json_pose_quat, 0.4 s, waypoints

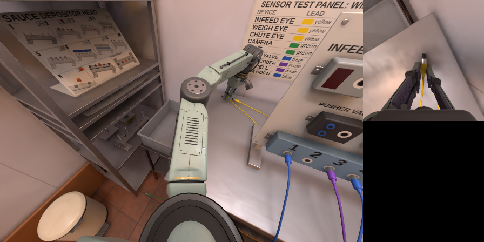R 890 -155 902, 12 13 -98, 71 -70 0, 13. Base. Head 10 45. Camera 236 14 1314, 70 12 -71, 17 -99 0
{"arm": {"position": [0.890, -0.155, 0.902], "rotation": [0.036, -0.920, -0.382, -0.082], "gripper": 0.013}, "base": [0.000, 0.000, 0.000], "head": [0.173, 0.785]}

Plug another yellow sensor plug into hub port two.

{"arm": {"position": [0.889, -0.156, 0.948], "rotation": [0.035, -0.920, -0.383, -0.082], "gripper": 0.000}, "head": [0.172, 0.784]}
